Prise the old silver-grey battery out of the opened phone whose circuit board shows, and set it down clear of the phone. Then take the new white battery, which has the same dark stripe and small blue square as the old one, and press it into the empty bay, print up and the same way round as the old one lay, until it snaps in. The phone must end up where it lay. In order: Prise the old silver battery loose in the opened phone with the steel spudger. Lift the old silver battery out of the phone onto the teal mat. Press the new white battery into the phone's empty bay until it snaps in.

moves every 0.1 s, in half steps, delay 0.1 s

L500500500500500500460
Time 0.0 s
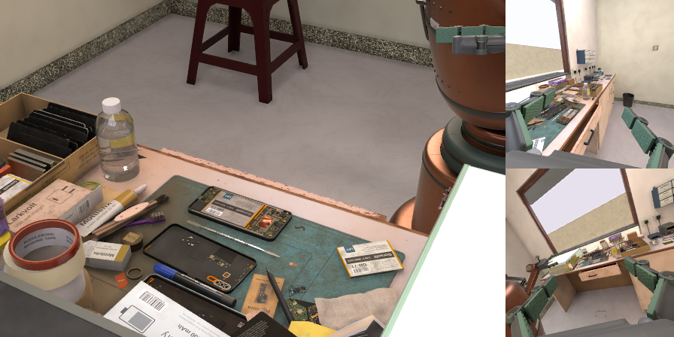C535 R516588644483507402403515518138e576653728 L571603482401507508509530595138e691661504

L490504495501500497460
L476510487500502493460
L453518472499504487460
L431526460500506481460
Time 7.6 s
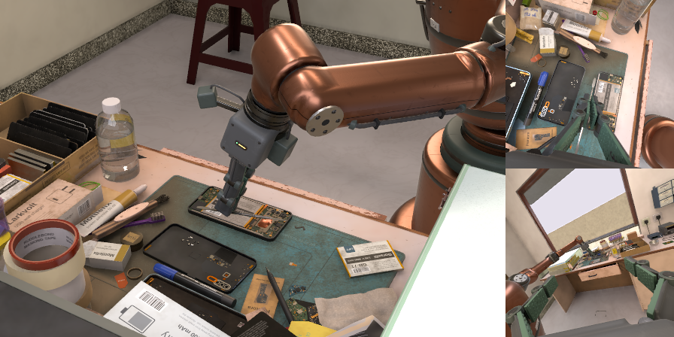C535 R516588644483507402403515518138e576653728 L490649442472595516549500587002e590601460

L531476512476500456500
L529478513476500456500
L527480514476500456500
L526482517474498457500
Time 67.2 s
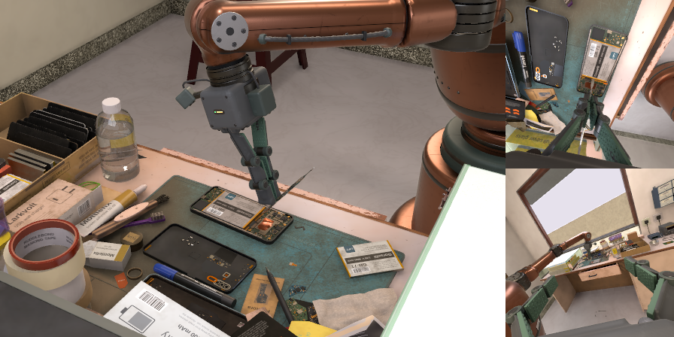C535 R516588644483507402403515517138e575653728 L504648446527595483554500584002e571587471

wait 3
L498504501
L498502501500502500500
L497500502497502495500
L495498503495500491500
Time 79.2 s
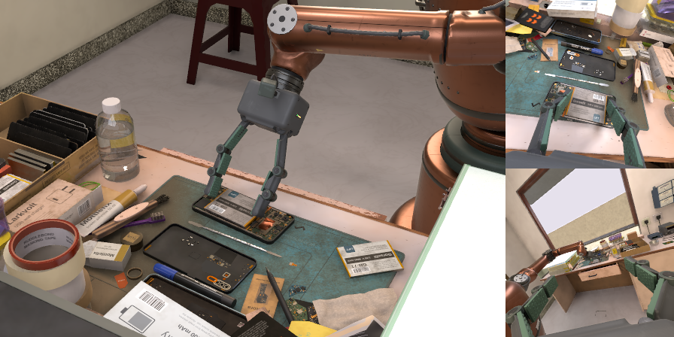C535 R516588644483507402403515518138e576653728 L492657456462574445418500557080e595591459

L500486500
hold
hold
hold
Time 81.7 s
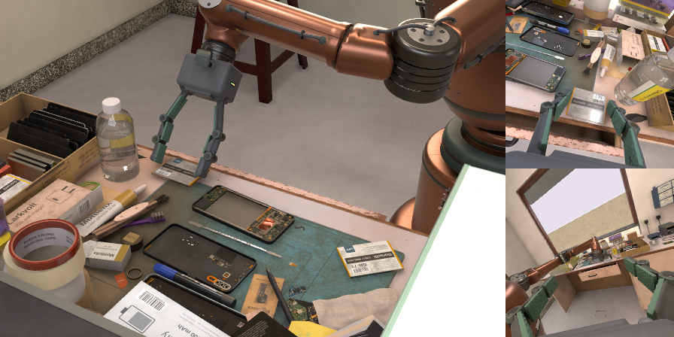C535 R516588644483507402403515518138e576653728 L466659484467574442413500549084e563609477

hold
L500488500
L502470499
L509446495500494500500
L520424486502488499500
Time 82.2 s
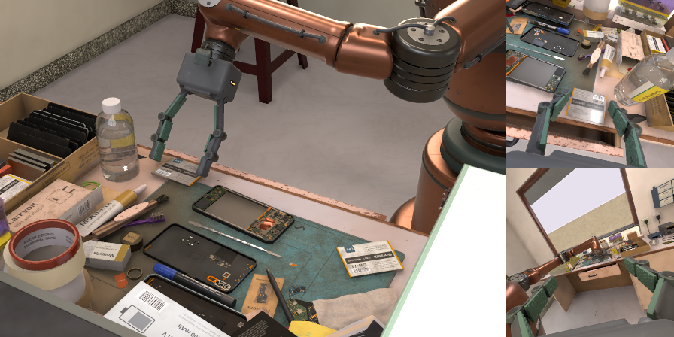C535 R516588644483507402403515518138e576653728 L466658484467574442413500549086e563608477

L541424471503482498500
L568438450503476498500
L590462432503472498500
L601482423503470498500
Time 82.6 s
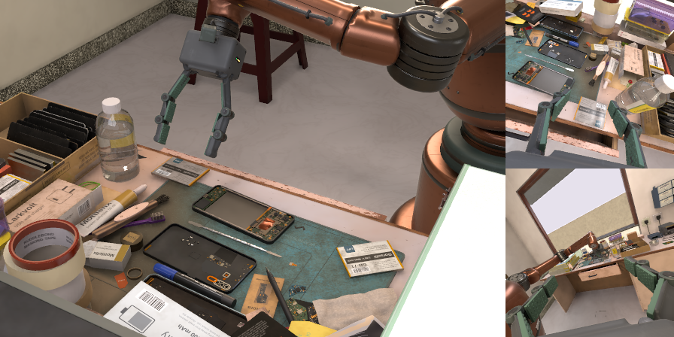C535 R516588644483507402403515517138e576653728 L472646480473575440409500541086e565603475

L604492421505470497504
L604498421505470497500
L604498421506470499500
L604498421506470499500e581456461
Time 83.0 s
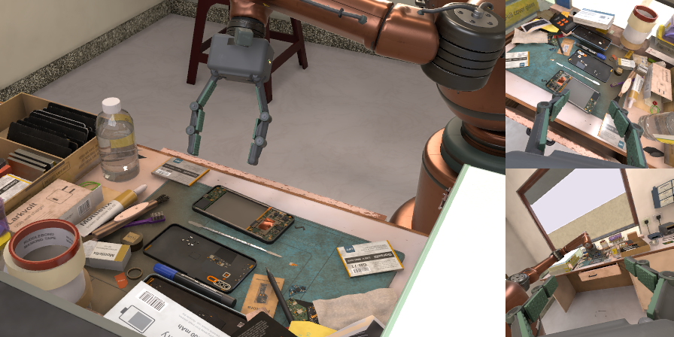C535 R516588644483507402403515517138e576653728 L488644467484577438403500525090e576598467

L603496419504470500500
L606496420503470498500
L606498420505470497500
L606498420506470499500
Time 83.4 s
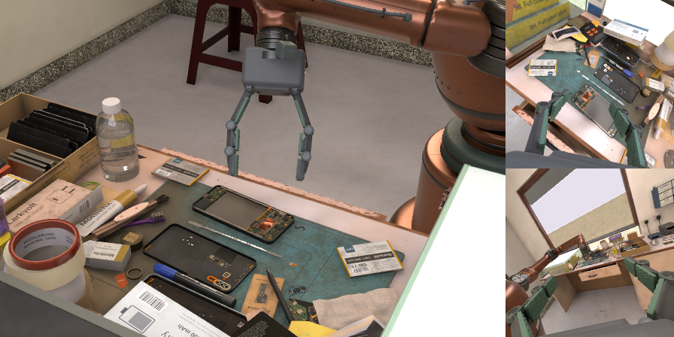C535 R516588644483507402403515517138e576653728 L506644453494579439400499509090e590591461

L606498420506470499500
L604496421504470500500
L605502423504472500500
L603510422504474500500
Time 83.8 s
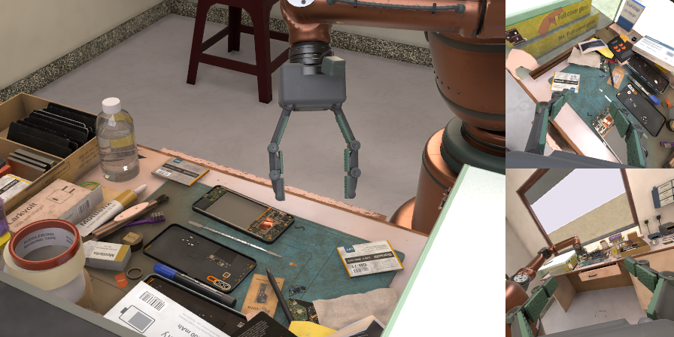C535 R516588644483507402403515517138e576653728 L523644440505581441400500492090e604581458

L590526432504480500500
L568542450
L543554470
L521552485
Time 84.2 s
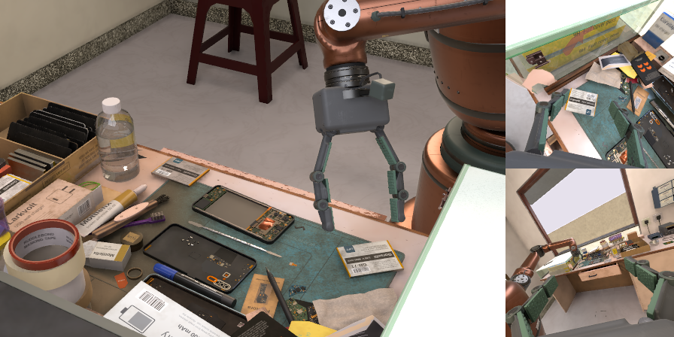C535 R516588644483507402403515517138e576653728 L538647428512582444402500479090e614569460

L509538495
L502522499
hold
hold
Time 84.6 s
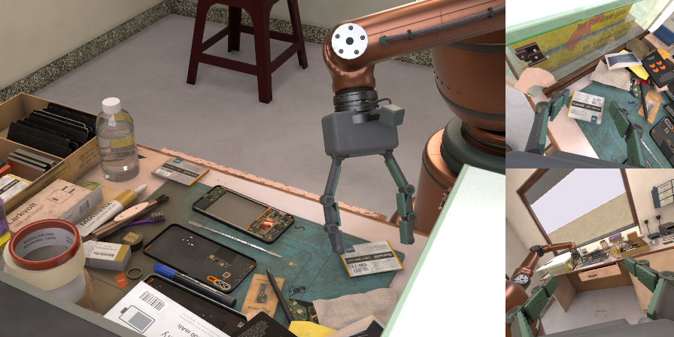C535 R516588644483507402403515518138e576653728 L541655426512582444402500479090e614570460

hold
hold
hold
L499498503
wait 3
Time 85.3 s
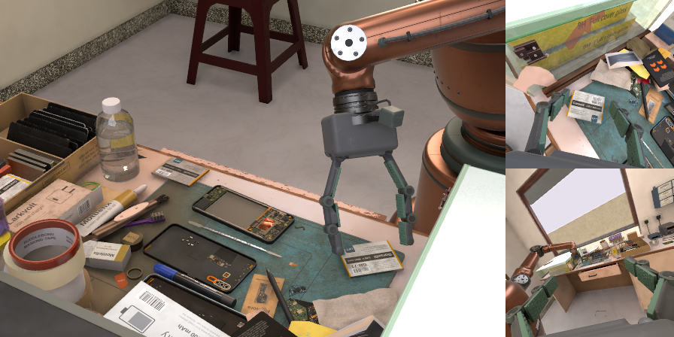C535 R516588644483507402403515518138e576653728 L541655427512582444402500479090e614570460

L501504502
L502508503
L500514504500498500500
L500516504
L501516502
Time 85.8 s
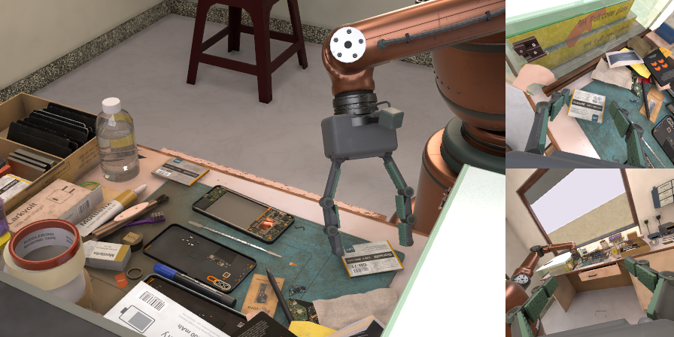C535 R516588644483507402403515518138e576653728 L541656427512582444402500479090e614570459

L500514500
L502512499
L500510500
hold
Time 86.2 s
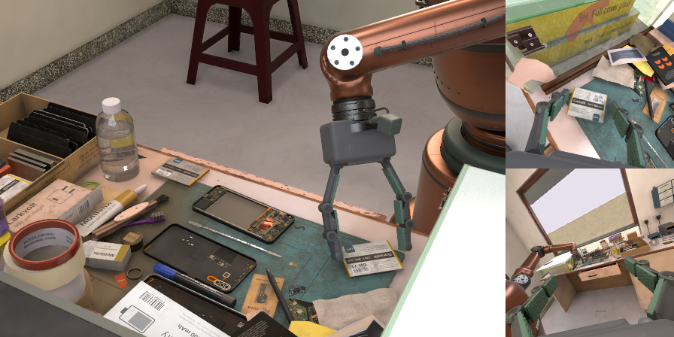C535 R516588644483507402403515518138e576653728 L541658427513582444402500478090e613572459

hold
hold
L500500500500500500489
hold
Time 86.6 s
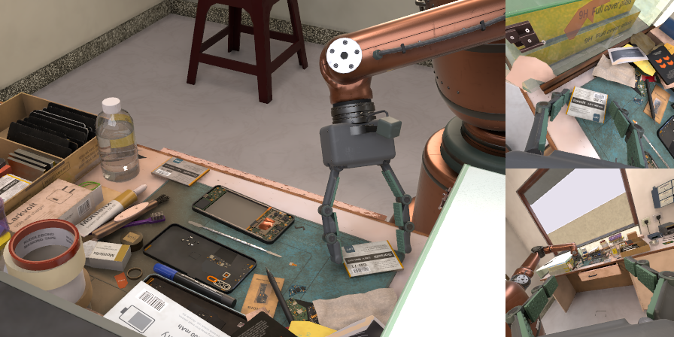C535 R516588644483507402403515518138e576653728 L541659427513582444402500478090e613572459

hold
hold
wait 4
L503496501
L501492502
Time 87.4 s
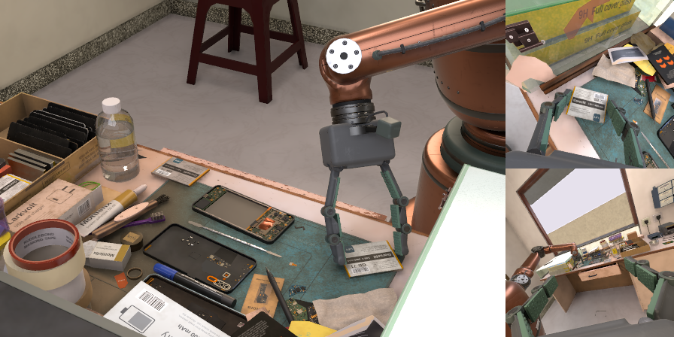C535 R516588644483507402403515518138e576653728 L541659427513582444402500478081e613572459

L501478502
L493464504498504501500
L476454514498514501500
L455454527500526500500
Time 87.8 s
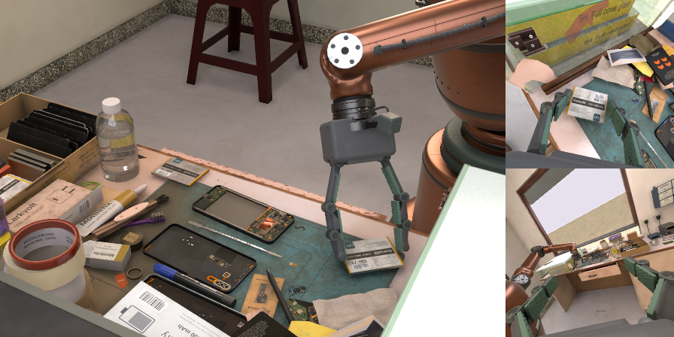C535 R516588644483507402403515518138e576653728 L541657427513582444402500479081e613571459

L434466537500536500500
L420482546500540500500
L413496550500544500500
L410500552500544500500
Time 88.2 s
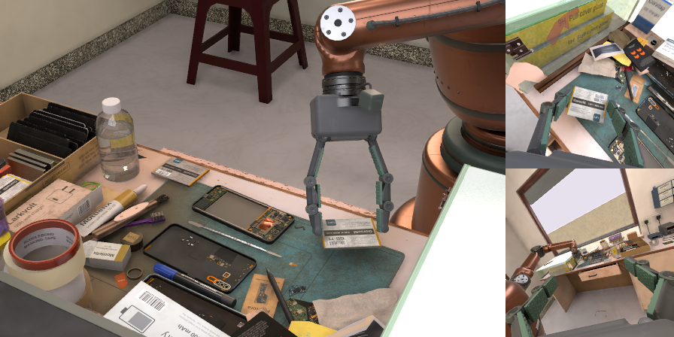C535 R516588644483507402403515518138e576653728 L530651434501582443400500499081e611574459

L410500552500544500500
L408500553501544502500
L408500553501544502500
L410500552499544503500
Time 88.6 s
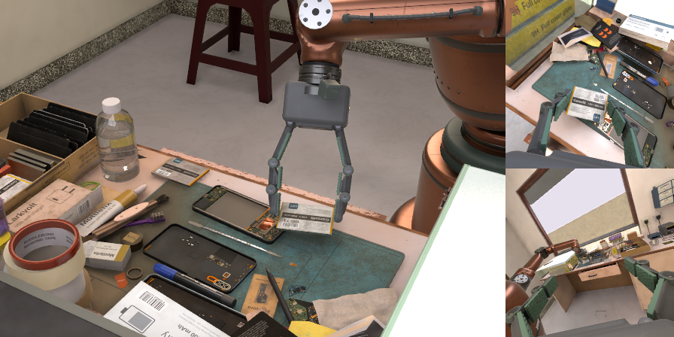C535 R516588644483507402403515518138e576653728 L516651441489582444402501521081e607579458

L410500552498544501500e462536502
L412502551498542501500e461530505
L418508547500538500500e459532506
L430514539501530502500
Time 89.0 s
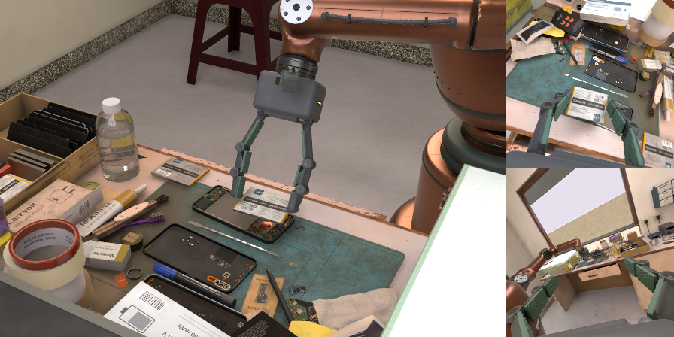C535 R516588644483507402403515518138e576653728 L501651450475582448411501545081e600586458

L454522528501518502500
L473526516
L488522507500504500500
hold
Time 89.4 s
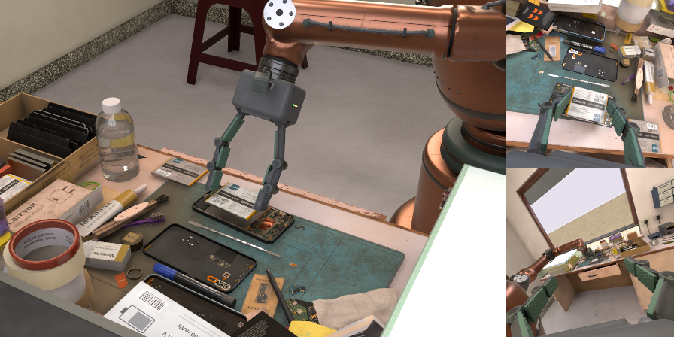C535 R516588644483507402403515518138e576653728 L492654455468582453417500556081e595591459

hold
hold
hold
hold
L503502501
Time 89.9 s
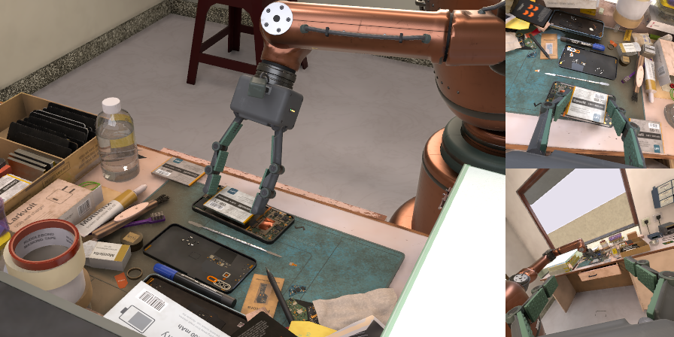C535 R516588644483507402403515518138e576653728 L491656455468582453418500557081e595592459

L503506501
L503510501
L501510502
L501510502
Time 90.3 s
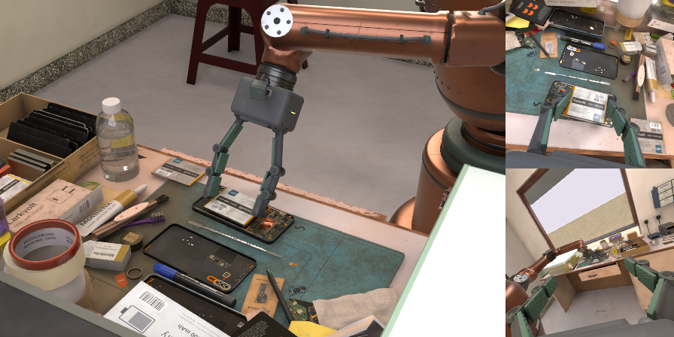C535 R516588644483507402403515518138e576653728 L491658456468582453418500557081e595592459

L500510500
L502508499
L500498500
hold
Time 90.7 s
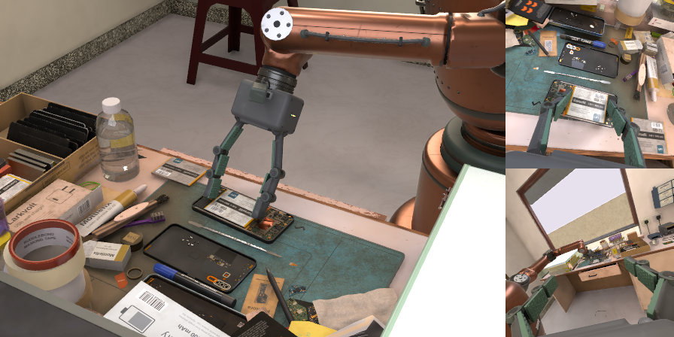C535 R516588644483507402403515518138e576653728 L491658456467582453418500557081e595592459

hold
hold
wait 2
L502500499500500500504
hold
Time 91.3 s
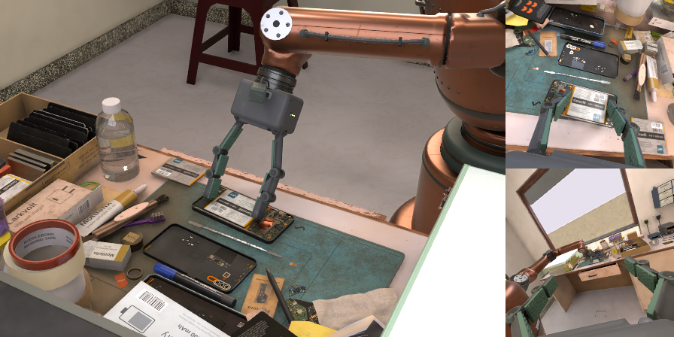C535 R516588644483507402403515518138e576653728 L491658456468582453418500557081e594592459

L502500499498498501500
hold
hold
L501492502500500500500
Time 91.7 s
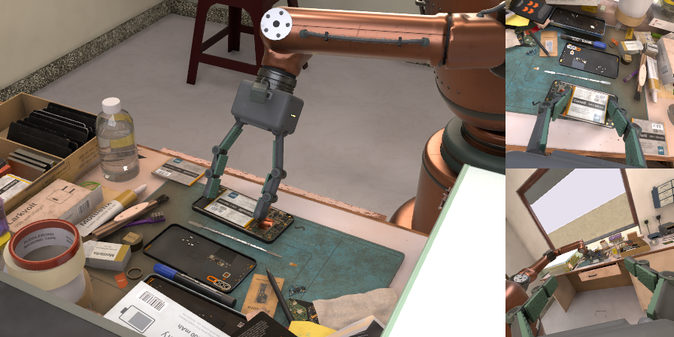C535 R516588644483507402403515518138e576653728 L491658456468582452417500556085e594593459

L500486504
L500484504500500500474
hold
hold
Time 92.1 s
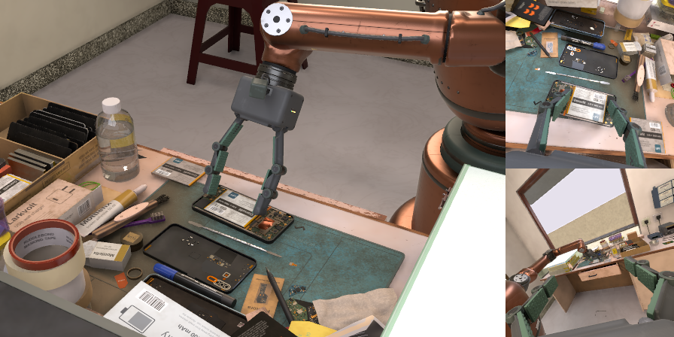C535 R516588644483507402403515518138e576653728 L491657456468582452417500556083e594592459

hold
hold
hold
L500500500
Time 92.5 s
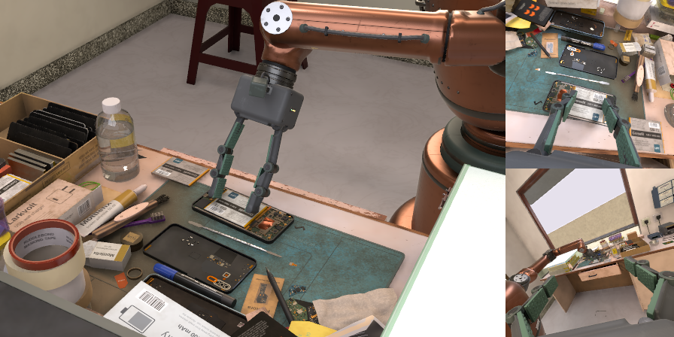C535 R516588644483507402403515518138e576653728 L491656456468582452417500556059e594592459

L500504500
L500508500
L502512499
L502512499
L502514499
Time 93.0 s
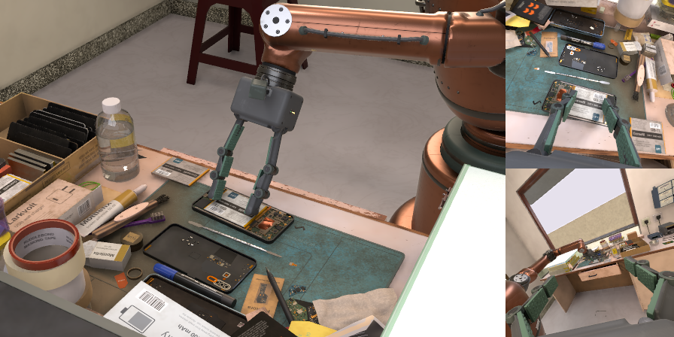C535 R516588644483507402403515518138e576653728 L491657456468582452417500556059e594592459

L502518499
L502520499
L502522499
hold
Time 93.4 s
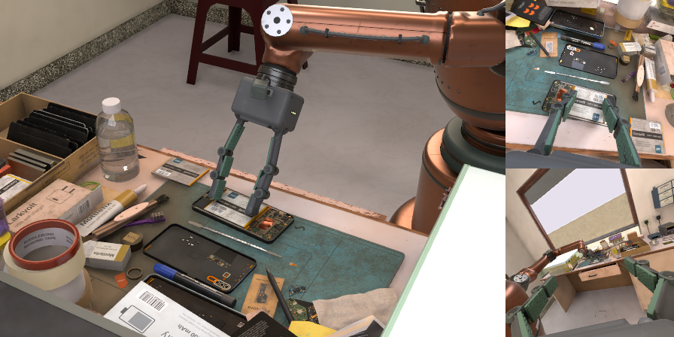C535 R516588645483507402403515518138e576653728 L491657456467581451417500556059e594593459

hold
L502526499
L502530499
L502534499
L502538499
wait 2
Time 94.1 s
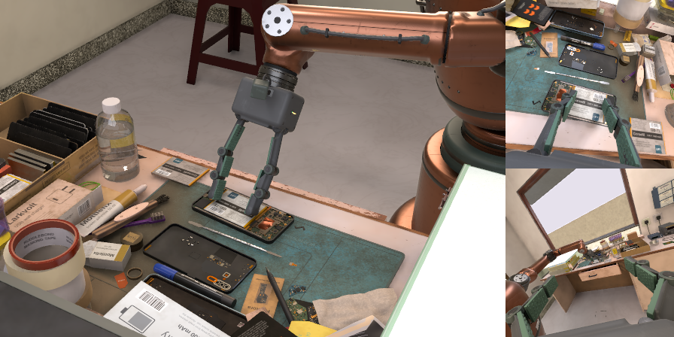C535 R516588645483507402403515518138e576653728 L491657456467580451417500556060e594593459

L502524499
L502512499
L502502499
L502494499503500498528
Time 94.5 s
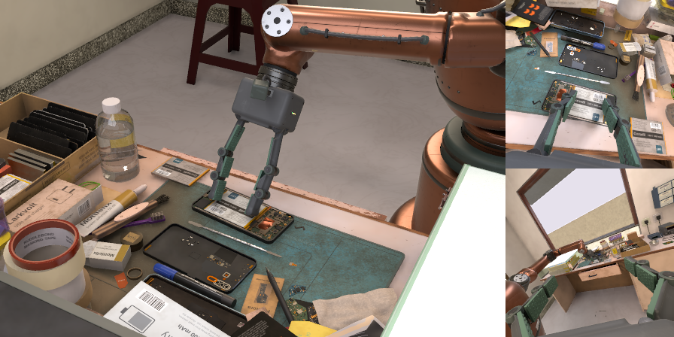C535 R516588644483507402403515518138e576653728 L491658456467581451417500556059e594593459

L501492497497502502500
L499492498491502508500
L500496500486502511500
L501500502484500512500
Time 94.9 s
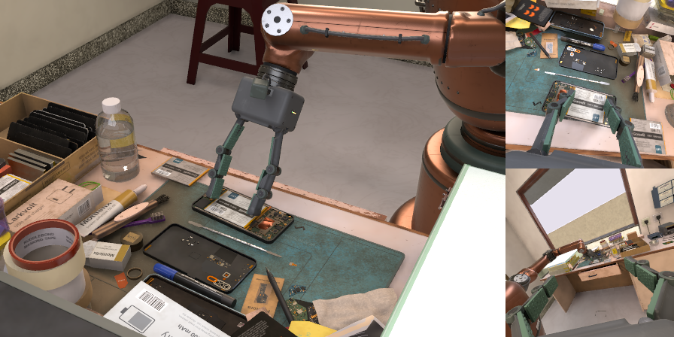C535 R516588644483507402403515518138e576653728 L491657456466580450418500557072e595592459

hold
hold
L501500502
hold
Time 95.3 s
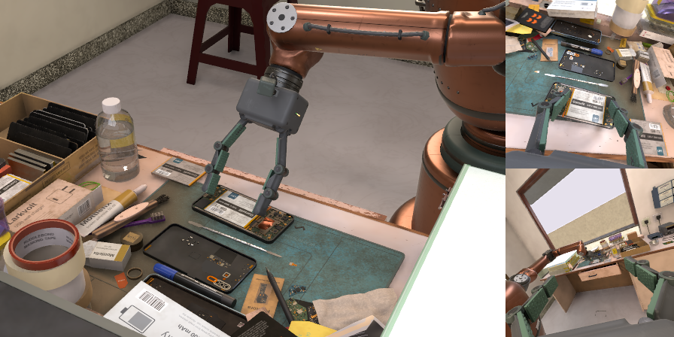C535 R516588644483507402403515518138e576653728 L491657456462574445418500557088e595592459

hold
L500500500
hold
L502502499
L503504501501502502500
L503508501
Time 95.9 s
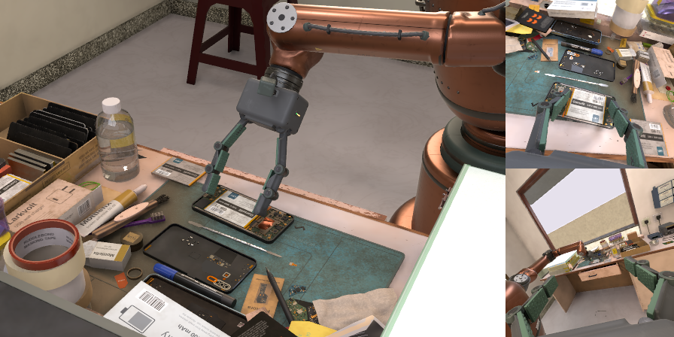C535 R516588644483507402403515518138e576653728 L491657456462574445418500557088e595592459

L502510499
L500510500
L499508498
L500506500
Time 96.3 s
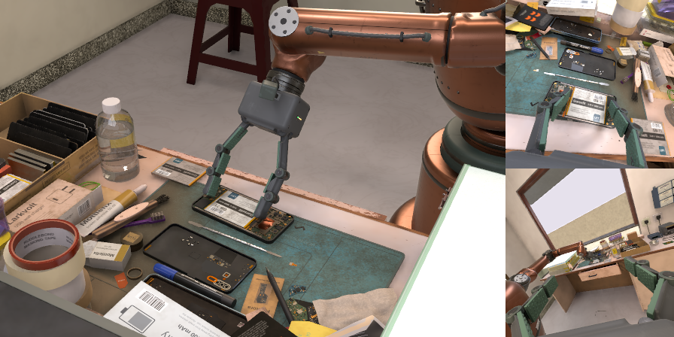C535 R516588644483507402403515518138e576653728 L492659456461574446418499557088e596592458

hold
L500506500500500500500
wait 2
L500504500500500500492
hold
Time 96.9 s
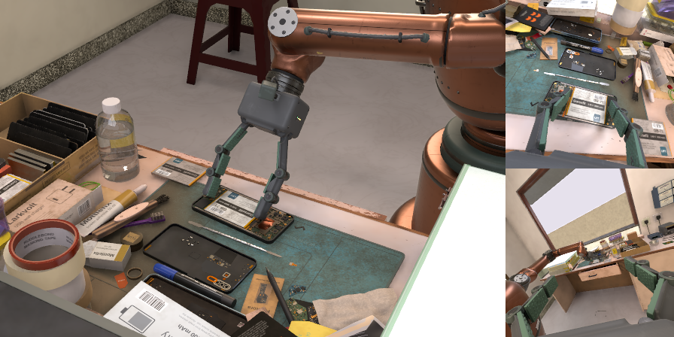C535 R516588644483507402403515518138e576653728 L492659456461574445418500557088e596592459

L500504500501500502491
L498506501503500501497
hold
hold
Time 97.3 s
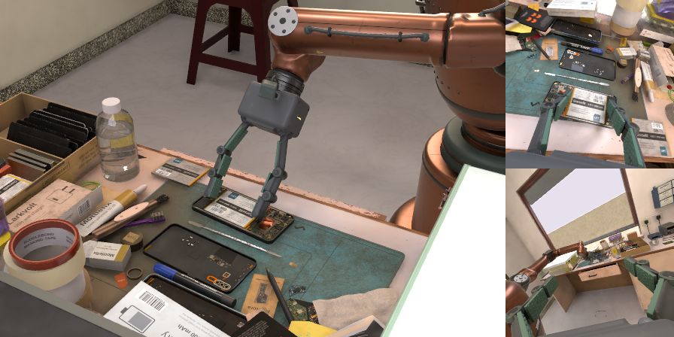C535 R516588644483507402403515518138e576653728 L492658456461574445418500557080e596592459

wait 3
L500504500
L500502500
L501500502
L501498502
L501496502
L498494501501498502500
L498494501501494502500
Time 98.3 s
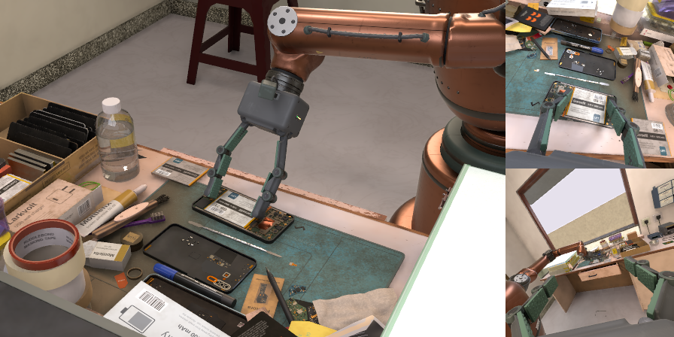C535 R516588644483507402403515518138e576653728 L492658456462574445418500557080e596592459

L496494500500490500500
L496496500500486500500
L496498500500486500500
L497500499498488501500
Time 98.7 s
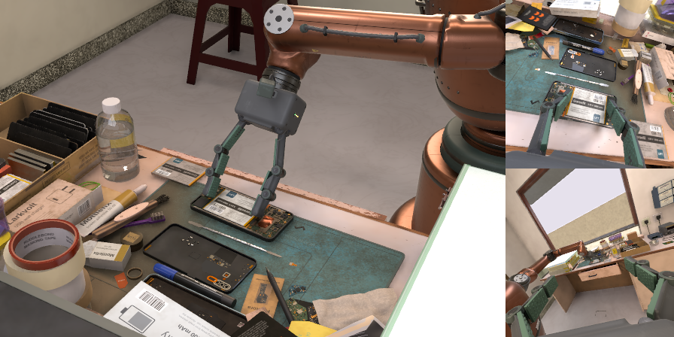C535 R516588644483507402403515518138e576653728 L491658456464575444415499553080e594594459

L497500499498492501500
L497502499
L500502500500498500500
hold
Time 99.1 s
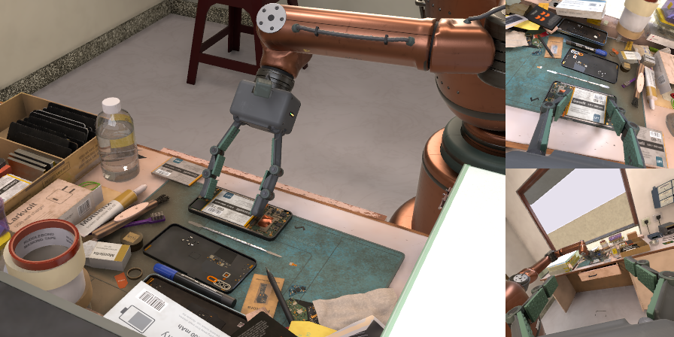C535 R516588644483507402403515518138e576653728 L490658456467574442412499548080e591596460

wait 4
L501502502
hold
hold
L501502502500500500520
hold
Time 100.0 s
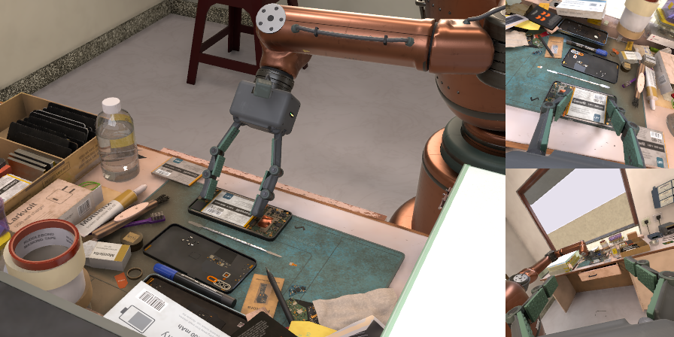C535 R516588644483507402403515518138e576653728 L490658456467574441412499548081e591596460

hold
L502500499
hold
hold
